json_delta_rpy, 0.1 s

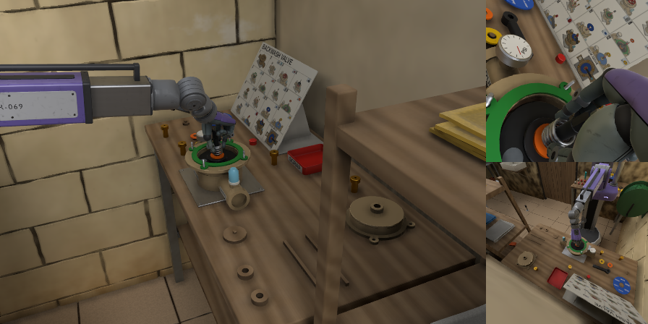R 720 -73 120, 1 2 -100, 91 41 1, 23, tips 16 28 122, 24 67 123, 6 65 123, -8 29 64, -17 31 56. Base. Camera 170 -1062 694, 47 73 -49, 83 -56 -4

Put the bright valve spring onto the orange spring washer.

{"arm": {"position": {"x": -0.3, "y": -0.3, "z": -0.7}, "grip": 0.10}}
